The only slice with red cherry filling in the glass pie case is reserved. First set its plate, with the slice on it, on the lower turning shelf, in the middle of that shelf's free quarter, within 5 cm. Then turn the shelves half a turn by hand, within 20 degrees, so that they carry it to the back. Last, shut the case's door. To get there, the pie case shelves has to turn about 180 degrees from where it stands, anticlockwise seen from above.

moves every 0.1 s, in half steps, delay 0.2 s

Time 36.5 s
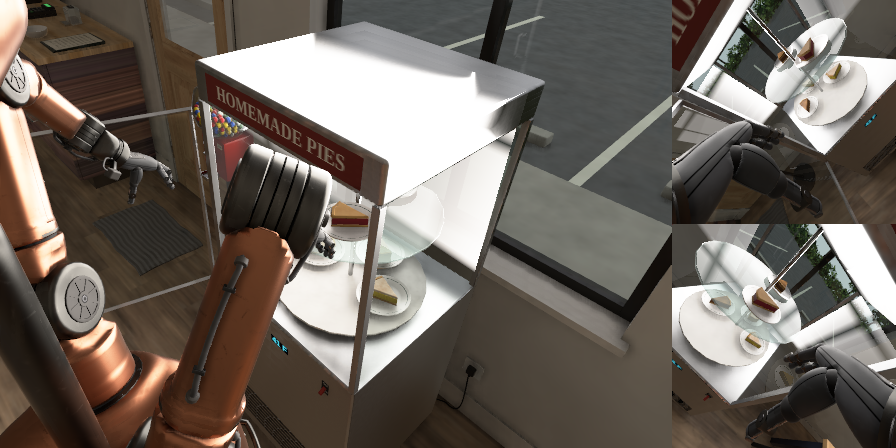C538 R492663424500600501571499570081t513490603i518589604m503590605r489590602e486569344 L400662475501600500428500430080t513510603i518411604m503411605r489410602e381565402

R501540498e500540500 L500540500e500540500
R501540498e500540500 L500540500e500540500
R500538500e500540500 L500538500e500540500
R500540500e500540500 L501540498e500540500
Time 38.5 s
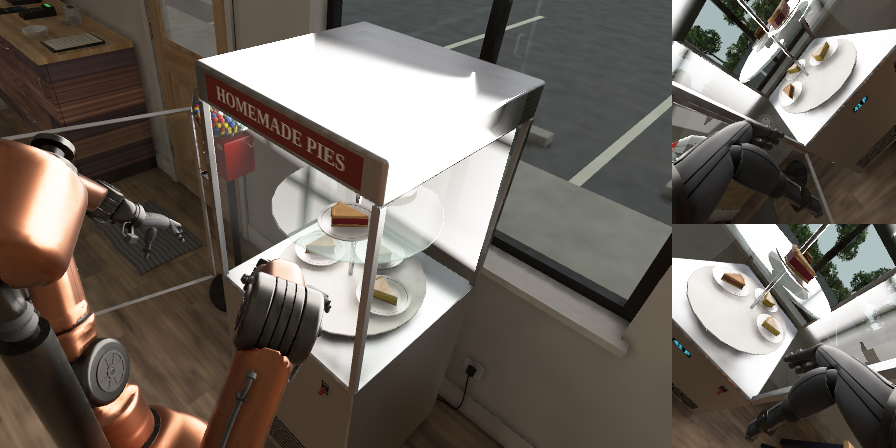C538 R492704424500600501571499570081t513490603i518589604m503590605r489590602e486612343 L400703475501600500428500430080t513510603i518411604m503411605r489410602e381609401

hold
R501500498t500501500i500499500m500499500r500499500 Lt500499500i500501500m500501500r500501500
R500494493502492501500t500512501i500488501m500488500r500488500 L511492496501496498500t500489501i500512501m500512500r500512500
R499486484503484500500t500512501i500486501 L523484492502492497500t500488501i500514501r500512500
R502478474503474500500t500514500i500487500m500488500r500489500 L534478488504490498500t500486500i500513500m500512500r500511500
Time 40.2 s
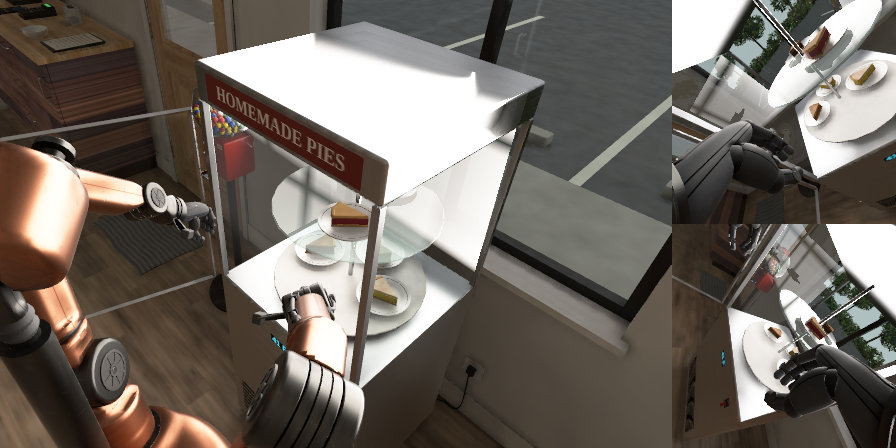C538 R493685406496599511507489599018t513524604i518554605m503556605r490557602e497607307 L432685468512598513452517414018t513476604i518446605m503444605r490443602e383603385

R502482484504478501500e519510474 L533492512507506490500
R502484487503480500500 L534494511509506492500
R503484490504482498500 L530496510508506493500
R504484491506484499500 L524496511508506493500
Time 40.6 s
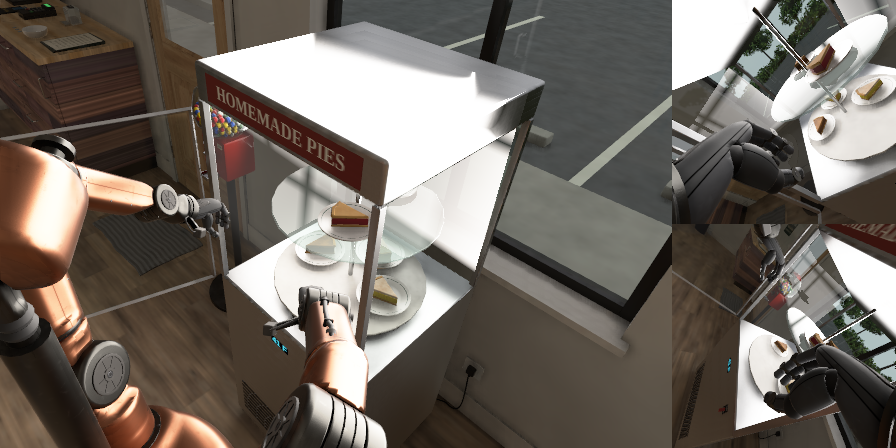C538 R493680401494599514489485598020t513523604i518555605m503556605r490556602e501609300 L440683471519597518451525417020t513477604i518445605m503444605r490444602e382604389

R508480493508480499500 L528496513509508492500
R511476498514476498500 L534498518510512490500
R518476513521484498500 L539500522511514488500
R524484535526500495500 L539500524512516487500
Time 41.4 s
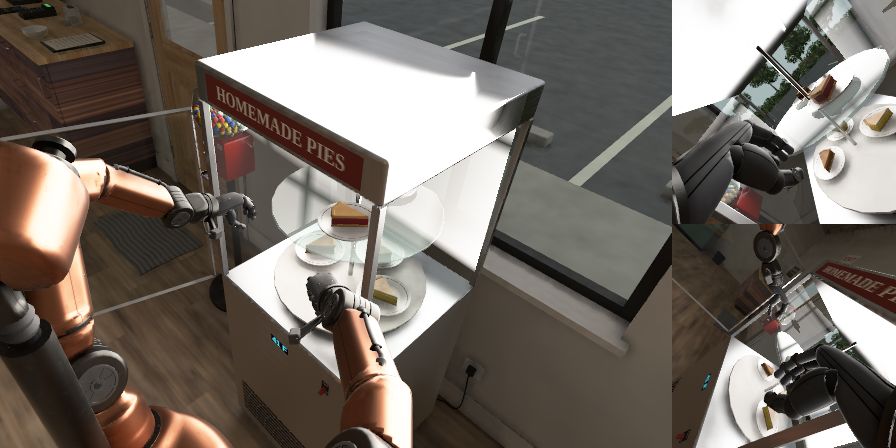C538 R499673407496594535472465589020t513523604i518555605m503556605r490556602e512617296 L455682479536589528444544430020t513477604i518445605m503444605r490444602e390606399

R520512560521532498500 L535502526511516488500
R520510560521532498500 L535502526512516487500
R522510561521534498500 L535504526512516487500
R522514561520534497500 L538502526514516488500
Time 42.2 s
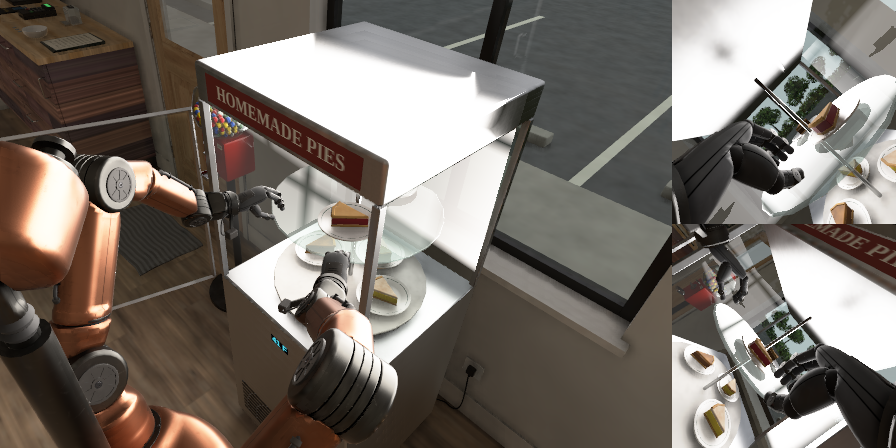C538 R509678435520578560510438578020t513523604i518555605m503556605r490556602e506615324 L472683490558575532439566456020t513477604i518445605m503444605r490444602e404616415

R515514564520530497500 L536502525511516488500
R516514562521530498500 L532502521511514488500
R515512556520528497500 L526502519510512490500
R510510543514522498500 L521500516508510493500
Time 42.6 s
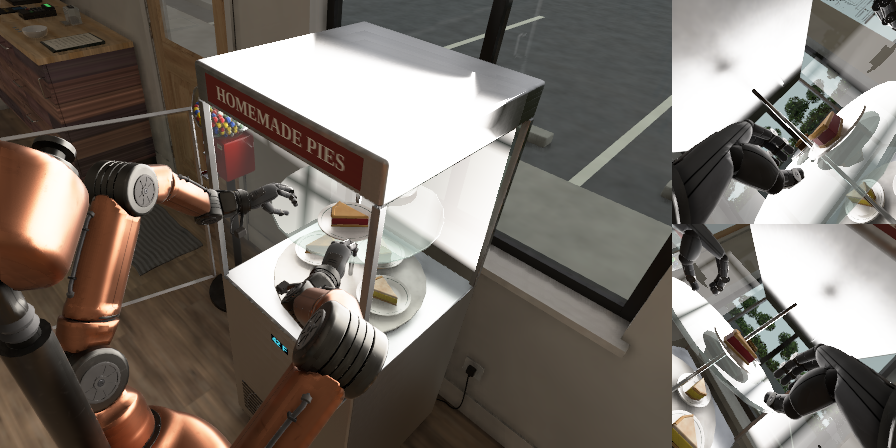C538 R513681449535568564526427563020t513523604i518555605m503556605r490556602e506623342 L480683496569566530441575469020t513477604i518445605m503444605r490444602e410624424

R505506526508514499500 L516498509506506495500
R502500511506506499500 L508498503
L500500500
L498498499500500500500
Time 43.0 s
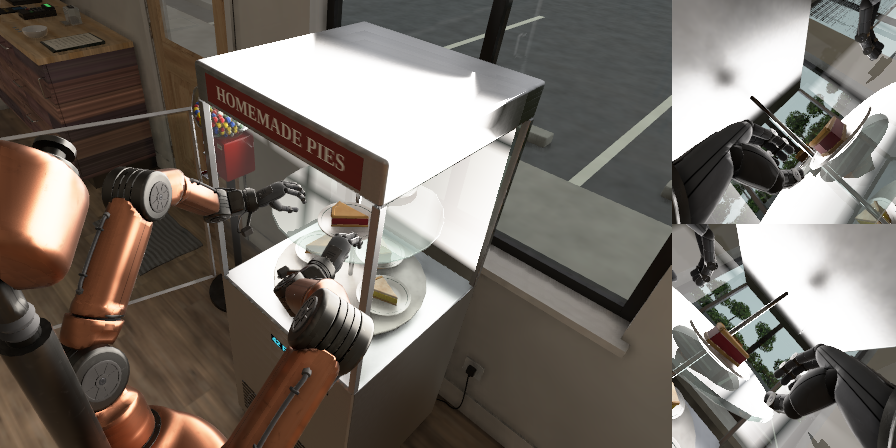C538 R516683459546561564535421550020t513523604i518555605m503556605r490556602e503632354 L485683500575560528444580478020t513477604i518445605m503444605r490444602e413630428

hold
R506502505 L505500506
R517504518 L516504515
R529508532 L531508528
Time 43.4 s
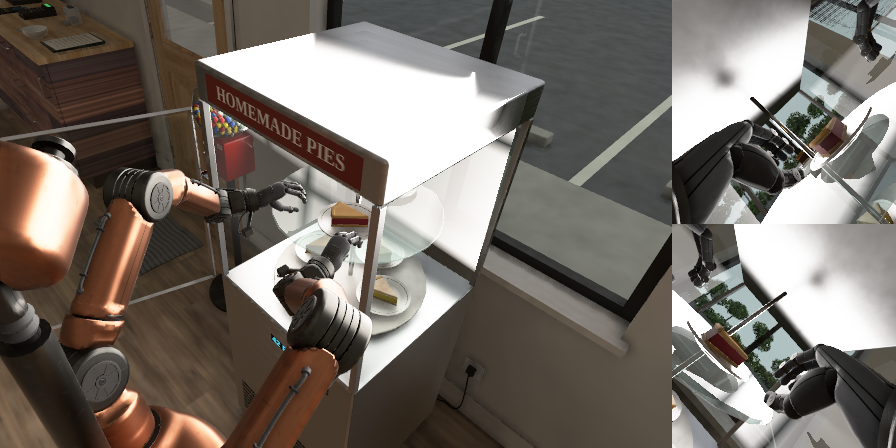C538 R516683459547560565535420549020t513523604i518555605m503556605r490556602e503632355 L485683500575560528444580479020t513477604i518445605m503444605r490444602e413630429

R540512547 L546512542
R550514557 L553514550
R553514560 L556514552
R548514556 L556514549
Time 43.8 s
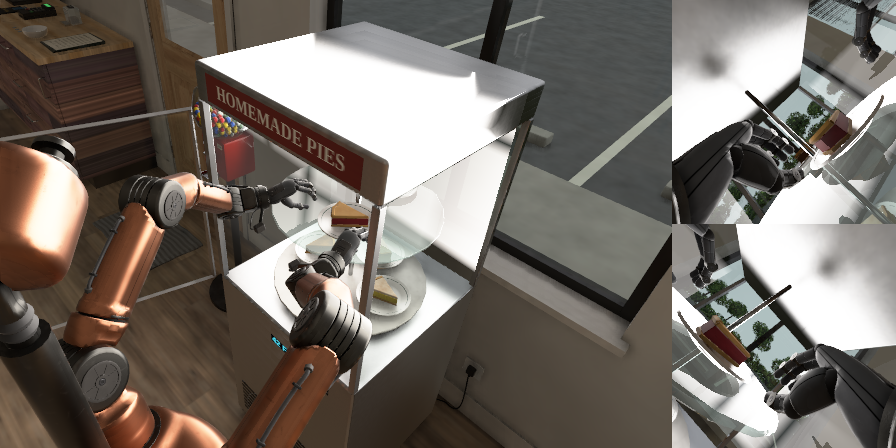C538 R524686467547560565536420549020t513523604i518555605m503556605r490556602e504637358 L493685507575560528444580479020t513477604i518445605m503444605r490444602e418636432

R542514551500498500500 L552514544500500500500
R532516544 L543516532500502500500
R518518529501498498500 L528518516
R504514518501496498500 L518514503501502498500
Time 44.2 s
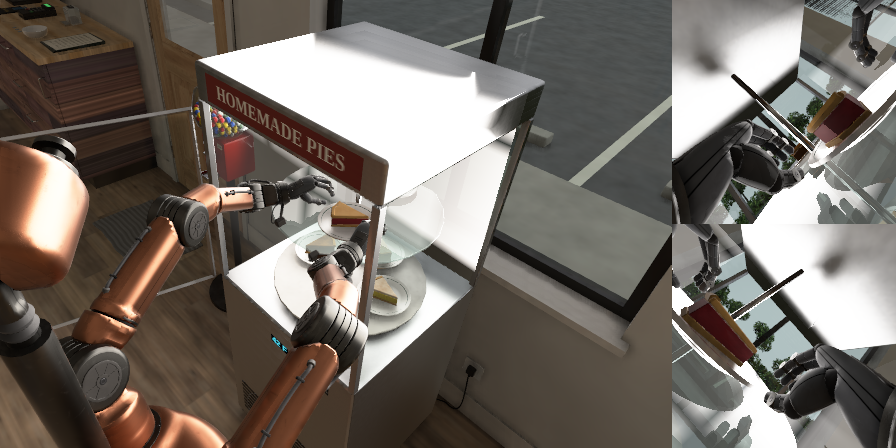C538 R534689479546561564535421549020t513523604i518555605m503556605r490556602e504648365 L505689518575561527443580479020t513477604i518445605m503444605r490444602e426652437

R496508515500494500500 L512508494501506498500
R492504514500492500500t500499501 L511504488500508500500
R488504516502490501500 L511502488500508500500
R488502516502492501500 L512502487500508500500
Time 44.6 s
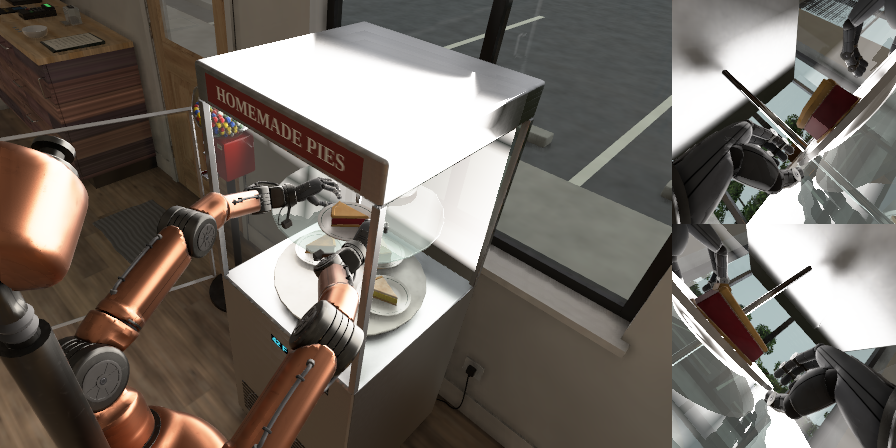C538 R535692483545560566533420550019t512524604i518555605m503556605r490556602e503654369 L509691518576560525443580481019t512476604i518445605m503444605r490444602e429660439

R489502514500492500500t501497501 L511502486500508500500
R488502513500492500500t502496501 L510502487500508500500t501502501
R489502512500494500500 L510502487500506500500t503503501
R489502512500494500500t505496501 L510502490500504500500
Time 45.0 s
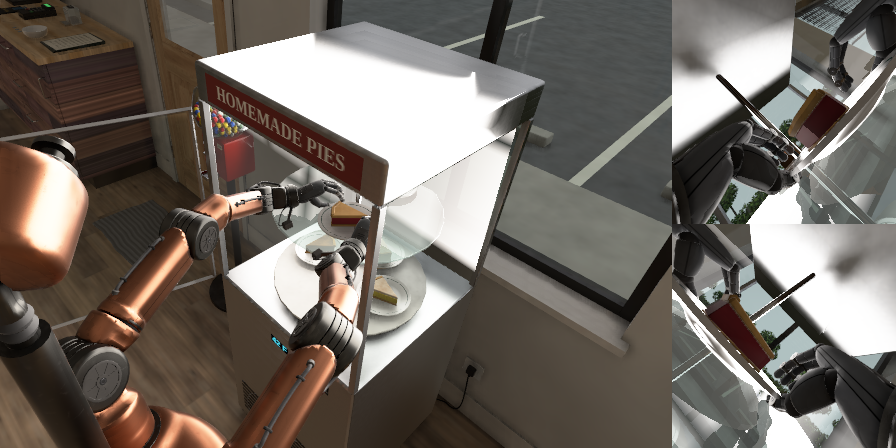C538 R533692486541560569530420552018t509525604i518555605m503556605r490556602e502656370 L511692515577560521442580484018t509476604i518445605m503444605r490444602e430661439

Rt507497501 Lt507503501
R494504505t508497501 L506502495t508503501
Rt508496501 Lt509503502
Rt508496501 Lt510503502
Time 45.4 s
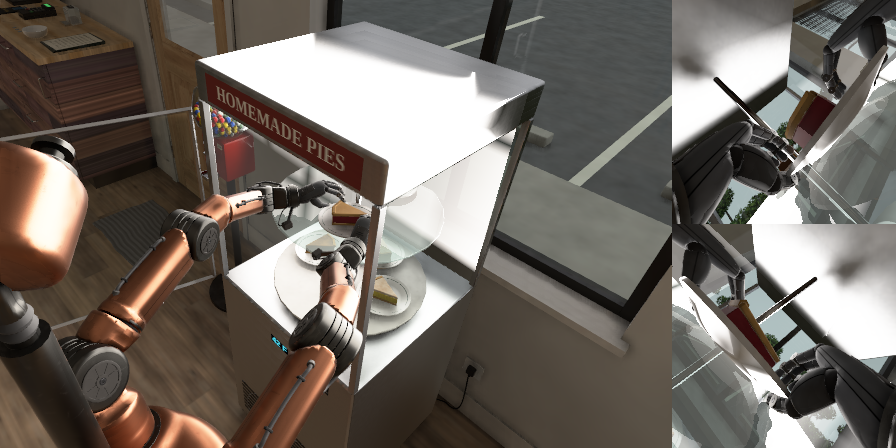C538 R533692488539560570528420553019t509524604i518555605m503556605r490556602e503657370 L511691514577560519441580486019t508476604i518445605m503444605r490444602e430662439

Rt504498501i500495500m500495500r500494500 Lt507502501i500505500m500505500r500505500
Rt502499501 Lt505502500
Ri500494500m500494500r500494500 Li500506500m500506500r500506500
Rt501498501i500494500m500494500r500494500 Li500506500m500506500r500506500
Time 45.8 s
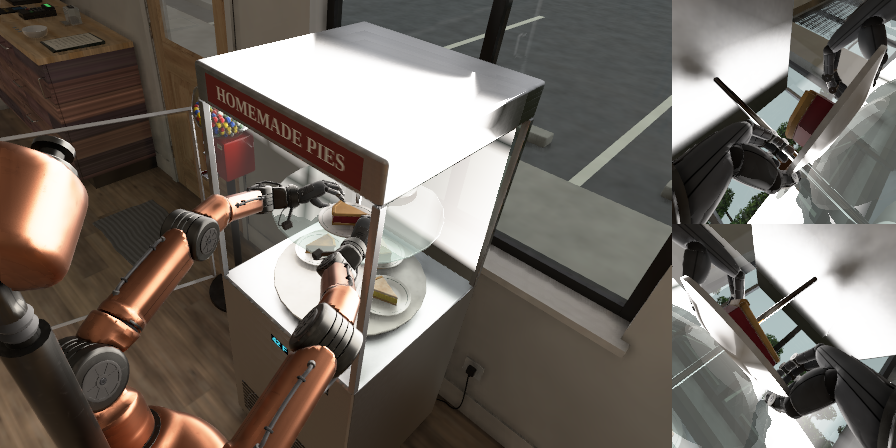C538 R533692487538560570528420553016t511524604i518553606m503553606r489553603e503657370 L511691514577560519441580486016t508476604i518447606m503447606r489446602e430662439

Ri500494500m500494500r500494500 Lt505502501i500506500m500506500r500506500
Rt502498500i500494499m500494499r500494500 Li500506499m500506499r500506500
R495502504499502502500t502502500i500498499m500499499r500494499 Lt505500501i500503499m500501499r500507500
Rt503507498i500498498m500498498r500498499 Lt505496500i500502499m500500499
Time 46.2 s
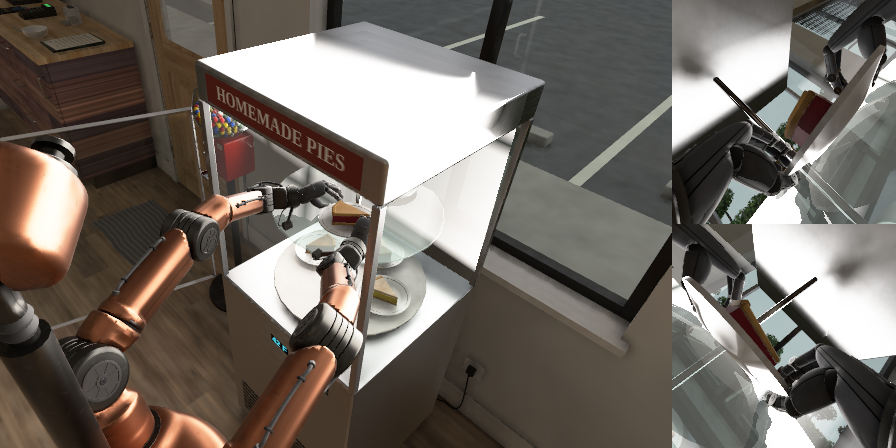C538 R532692488538560570528420553010t510524604i518546606m503547606r489546603e503657370 L511692514577560519441580486009t508476603i518454606m503454606r489453603e430662439

Rt503508499i500498499r500498499 Lt505495499i500502499
Rt503507499
Rm500497499 Lm500501500
hold
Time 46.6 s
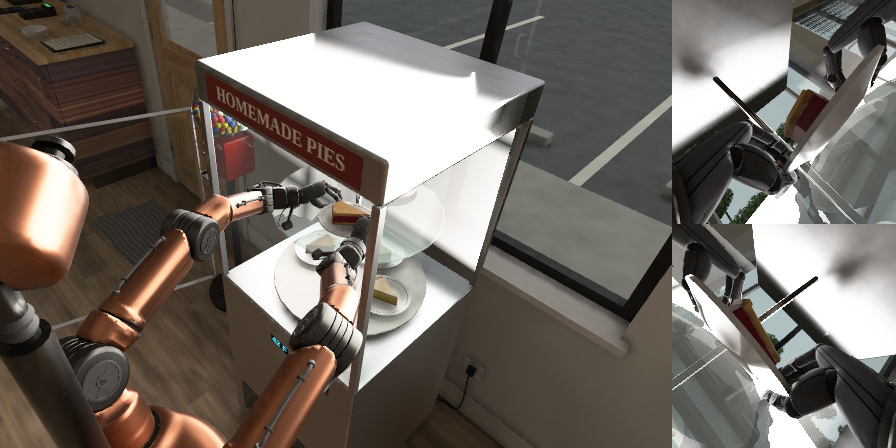C538 R533692488538560570529420553006t510527603i518543604m503548605r489545603e503657370 L511692514577560519441580486005t508473603i518458604m503455605r489459603e430662439

Rt503504499r501497499 L505496496t504498500m500502499
R494494501503500500500 L504492495500500497500
R493486500504500498500 L502486494502500494500
R491478498507502498500 L502478494502500491500
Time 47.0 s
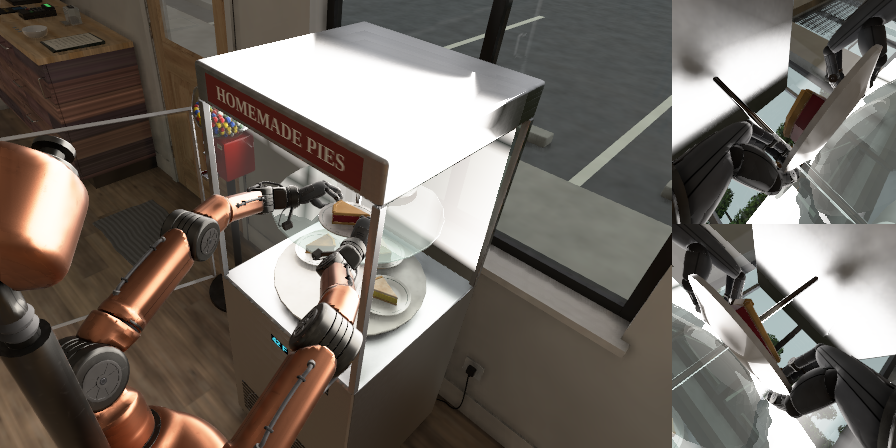C538 R532692488538560570528420553005t511527603i518542604m503547605r489545603e503657370 L512692514578560519441580486004t509473603i518458604m503455605r489459602e431662439

R490472497511502496500t502505499 L499472492501500488500t504497500
R488470493512500494500 L494470488504498485500
R484472488516500492500 L489470484506498482500
R479472482521502488500 L484472481505500476500m500500501
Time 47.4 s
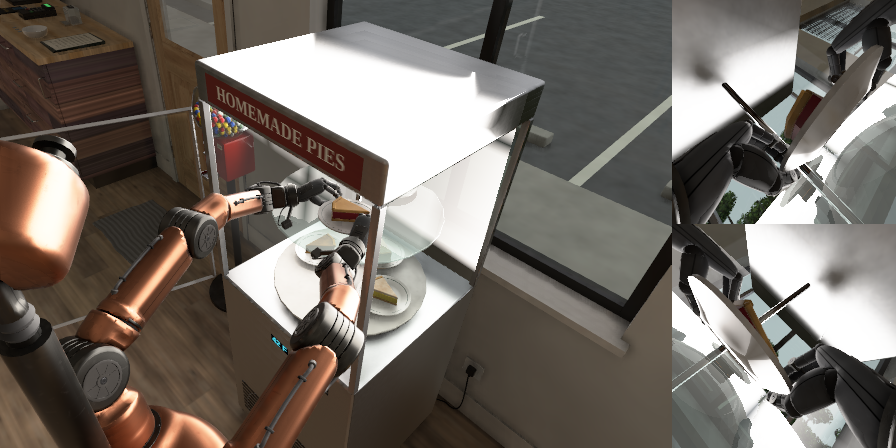C538 R532688487540555574526416548004t511527603i518542604m503545604r489544603e503656369 L511688513582555519447584487004t509474603i518458604m503456604r489459602e430661439

R476476479524502488500 L480478480506500475500
R479480484520500490500 L483482482506500479500
R486486489512500494500 L490486487504500485500
R492492494507500498500 Lt503495499i500502500m500502499r500502500
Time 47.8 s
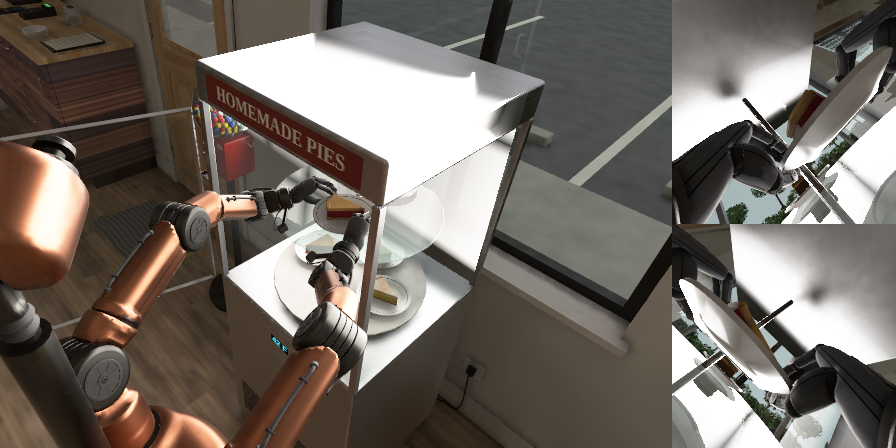C538 R528683484544540580519408535004t511526604i518542604m503545604r489544603e504655368 L507683510589540522461592491004t510474603i518458604m503456605r489459602e426657439

hold
hold
hold
R484496488500500500500e506492492 L486494485500498500500
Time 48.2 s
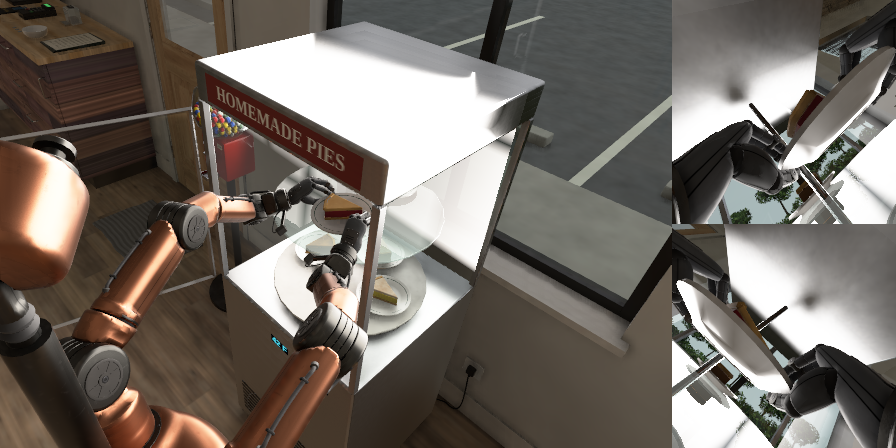C538 R527682483545536582517407532004t511526604i518542604m503545604r489544603e504655368 L506682509591536522465593492003t510473603i518460604m503456605r489461603e425657440

R467494478 L470494473
R449492464499498502500 L450492460499496502500
R435492456499496502500 L436492452m500502499
R430492453499496502500 L428492449500496503500t502496499
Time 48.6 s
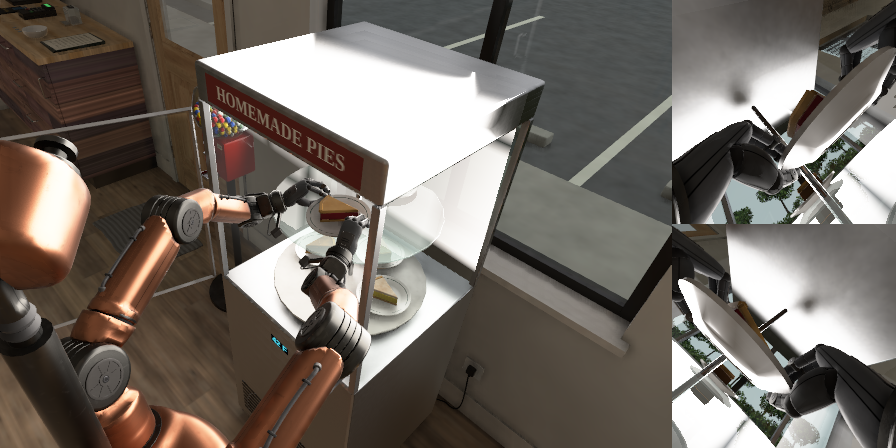C538 R523682480544537582517407532004t511526604i518542604m503545604r489544603e505653367 L502682506590536523465593491002t510473603i518460604m503456605r489461602e422652439

R430494453499496502500 L430494450500496503500
R432494451497496500500 L431494448499496502500
R432494451497496500500 L431494448498496503500
R430494453499496502500t502506499m500499500 L428494449499496504500
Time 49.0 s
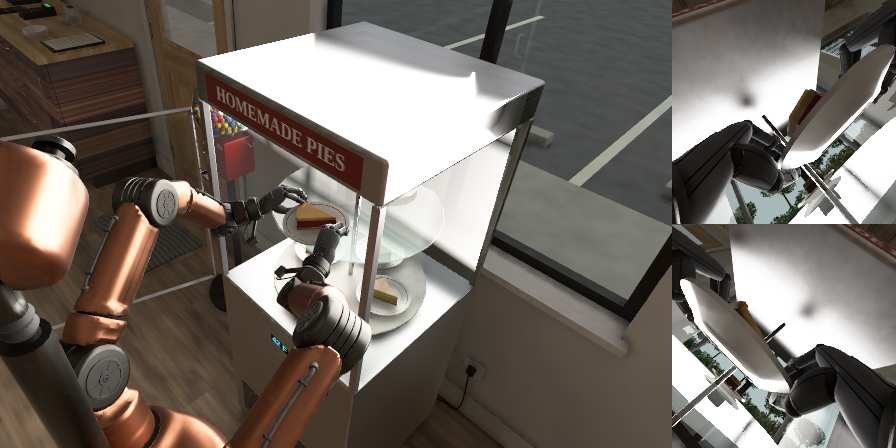C538 R508682470541539583517408535004t511526604i518542604m503545604r489544603e504645363 L487682496589538526464593490002t510473603i518460604m503456604r489461602e413639435

R429494452499496502500 L428494449500496503500t501496500
R432494451499496502500t502506499i500499500e490478493 L428496449499496502500
R430492453499496502500e489482494 L430496450499496502500
R430496453497496500500t502507499m500499500 L431496448500496503500t501494499i500502500m501503499
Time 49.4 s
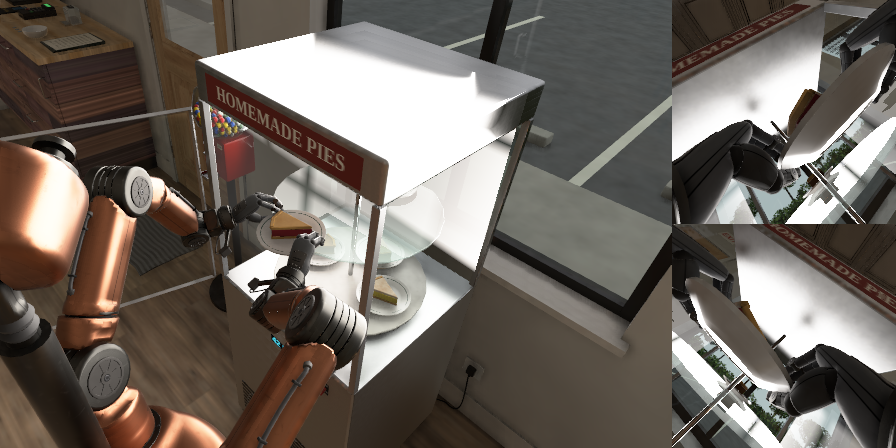C538 R493682460538541583517409537003t511527604i518542604m503544605r489544603e502638361 L472681485587540528462592488002t511473604i518460604m503456604r489461602e404629429

R432500454498496499500 L430500450500496503500
R448522463500496500500 L441518456499498502500
R464550475 L457544468499498502500m500503499
R483570490 L478566483e510534533
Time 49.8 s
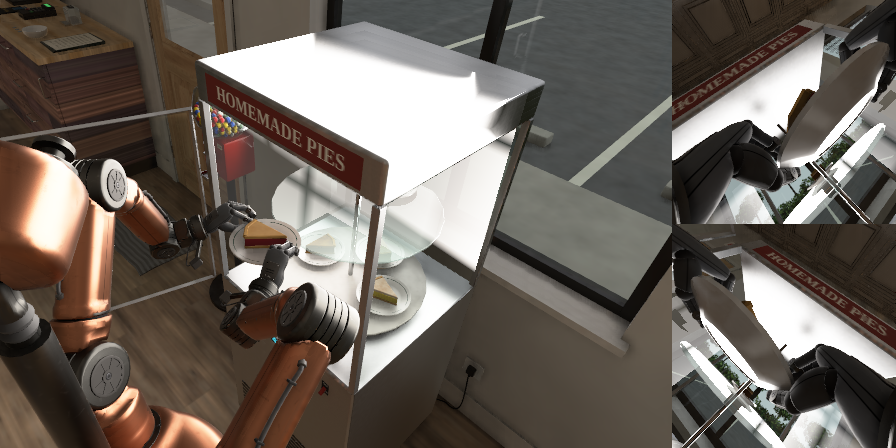C538 R479682450535542584516409539002t512528604i518541604m503544605r489544603e499635360 L456682475586541531461591486001t510472604i518460605m504457604r489461602e396622423

R495578496m500498499 L494580495
R498578499500500500500t501506498 L501584498t501494498
R498578499 L500584497
R498578499 L498582496
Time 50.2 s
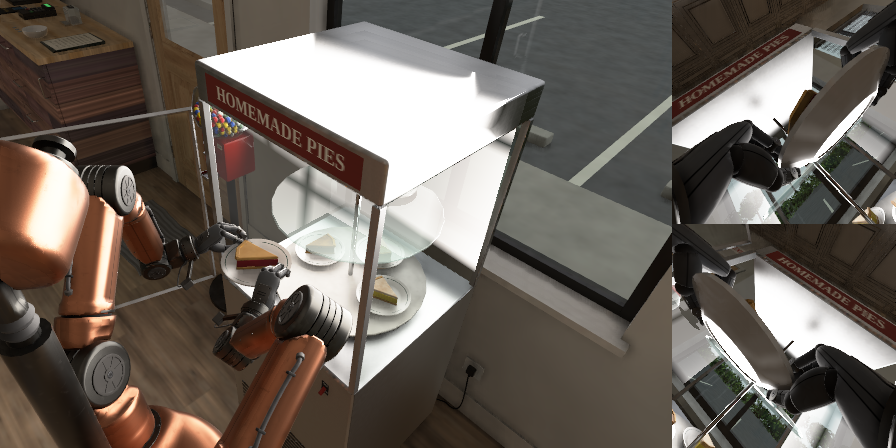C538 R475698448534542584516409539002t512528604i518541604m503544605r490543602e497644367 L452697472585542532461591486001t510473604i518461604m504458605r489461602e397629429

R498578499 L500582497
R498580499 L501584498
R498578499 L501582498
R498562499 L500564497e487558520
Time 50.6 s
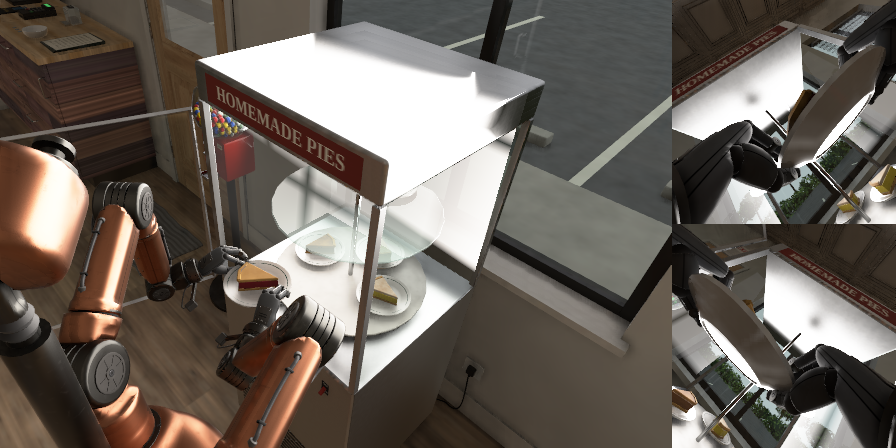C538 R475716448534542584516409539002t512528604i518541604m503544605r490543602e496657374 L452715472585542532461591486001t510473604i518461604m504458605r489461602e400645439

R498544499 L500546497
R498520499 L500522497
R501506498 L501506498
hold
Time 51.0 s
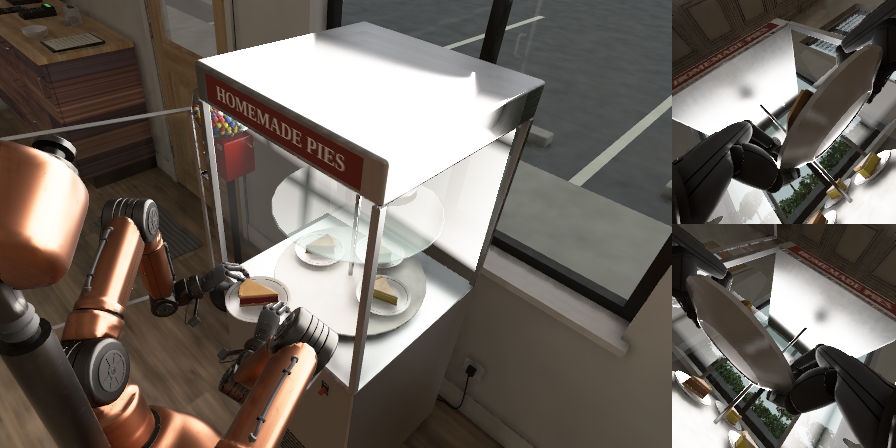C538 R475729448534542584516409539002t512527604i518541604m503544605r490543602e493669378 L452729472585542532461591486001t510473604i518461604m504458604r489461602e399658444

Rr500501500
hold
R498506499e507510498 L498506499e498506499
R500520500e507526498 L498520499e498520499
R500538500t501505498e503538500 L501536498t501495499i500499500e500536500
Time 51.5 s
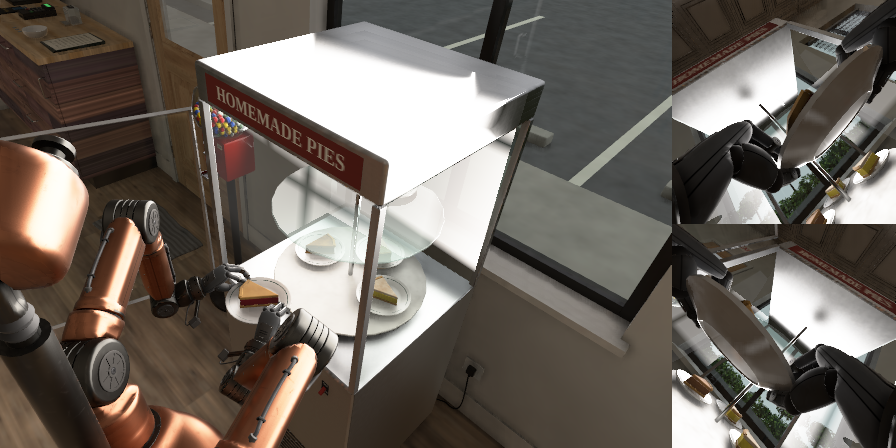C538 R475729448534542584516409539002t512527604i518541604m503544605r489543602e493670378 L452729472585542532461591486001t510473604i518461604m504458604r489461602e399659444

R500546500t501506498e499546502 L500548500e500546503
R498544499e499542502 L500546500t501494499e500544503
R501534498e500534500 L500534500e500534500
R501530498e500532500 L500530497e501530498
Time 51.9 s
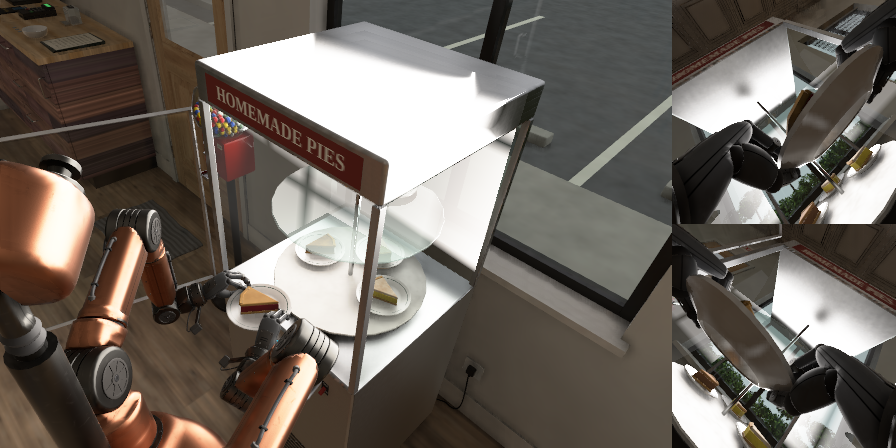C538 R475737448534543584516409539002t511527604i518541604m503544605r489544602e494678378 L452737472585542532461591486001t510473604i518462604m504458604r489461602e399667445

R500534500t502507499i500499500e500536500 L500534497t501494499i500498501e501534498
R498540499r500499500e500540500 L498538499t501494498e498538499
R498540499e500542500 L500540500t501493498i500499500e498540499
R498534499e501536498 L501534498t501494498i500501499e500534497
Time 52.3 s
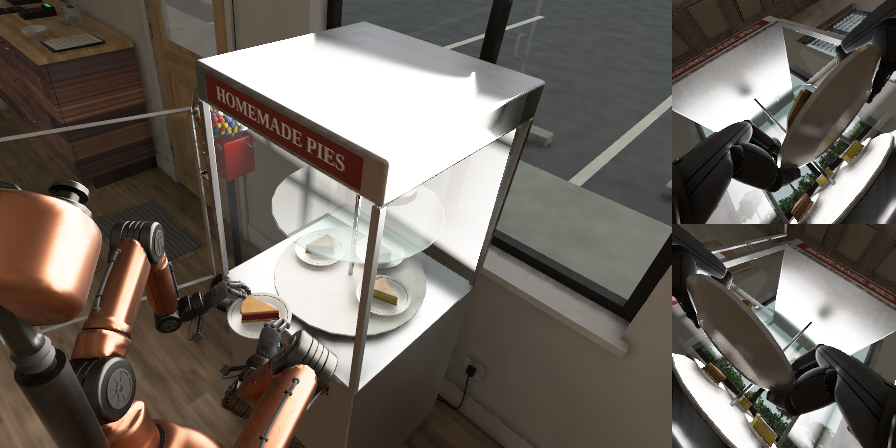C538 R475745448534542584516409539002t512527604i518541604m503544605r489544602e494686378 L452745472585542532461591486001t510473604i518461604m504458604r489461602e399675445

R500520500e502522497 L501520498e500520497
hold
Rt501507498
hold
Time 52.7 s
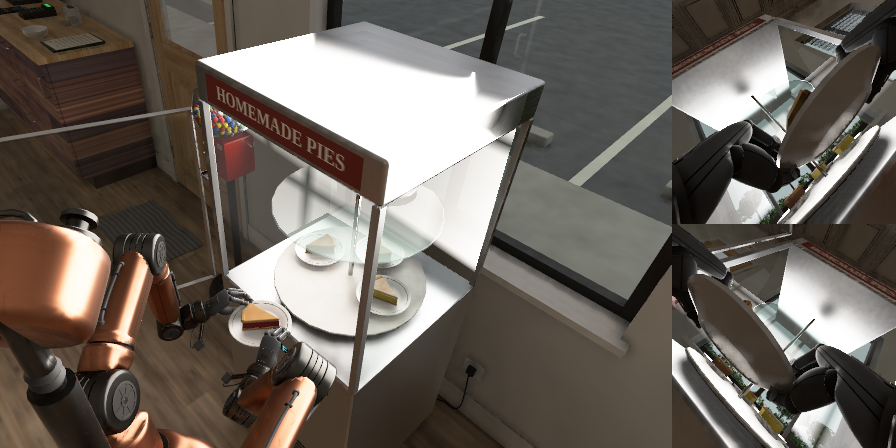C538 R475752448534543584516409539002t512528604i518540604m503544605r489543602e494694377 L452752472585542532461591486001t509473604i518461604m504458604r489461602e398683444

hold
hold
R512498511 L512498511
R525500526m501497499 L525500526499500502500
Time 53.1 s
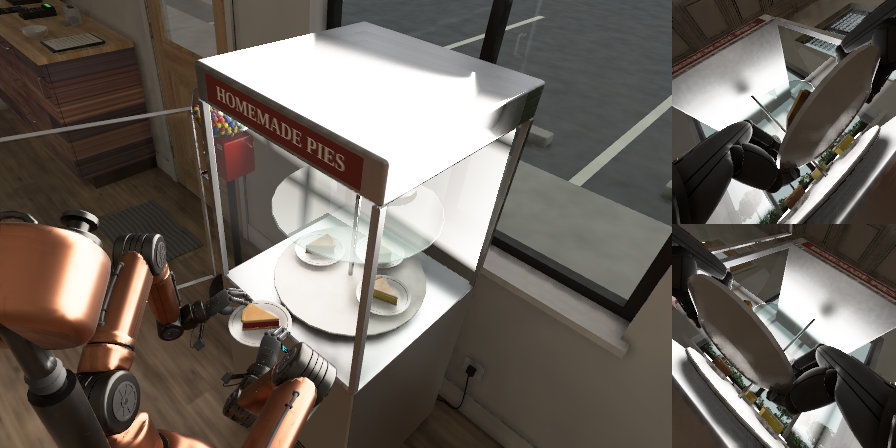C538 R475752448534542584516409539001t512528604i518540604m503544605r489543602e494694377 L452752472585542532461591486001t509473604i518461604m504458604r489461602e398683444

R540502543499500502500 L540502540
R549502552t501506498 L552500551i500500501
R552500557m500498499 L555500556500500503500
R553500560497500500500 L554500558t502494499i500501500
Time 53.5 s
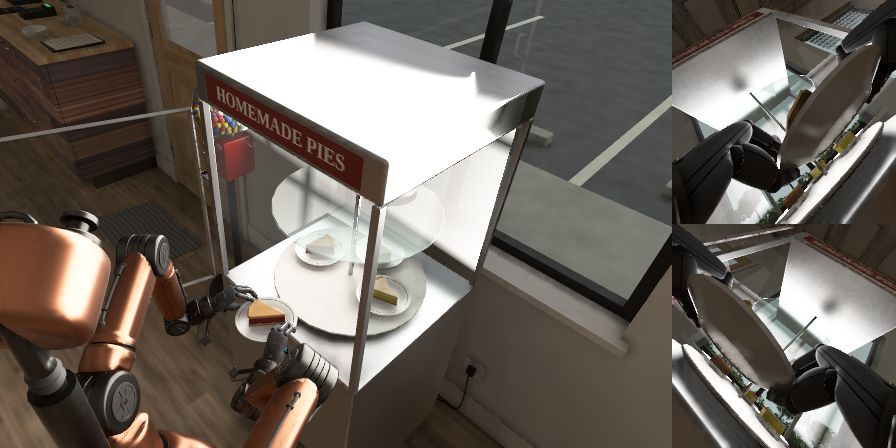C538 R480753454534543584516410540001t512528604i518540604m504544605r489543602e495694377 L457752477585543531460590485001t509473604i518461604m504458604r489461602e401684445

R553500560 L557500558
R552500557 L557500558499498502500
R554500558499498502500t502507498 L557502558
R551500558 L557500558499500502500
